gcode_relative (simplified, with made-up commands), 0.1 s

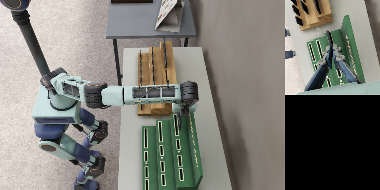R 613 -161 269, 0 32 -95, 100 0 0, 5. Base. Camera 447 -860 1310, 0 61 -79, 100 -1 -1

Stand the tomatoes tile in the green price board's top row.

G91 G1 X-1.7 Y0.2 Z-5.8 A0.0 B0.0 C0.0 S0.0
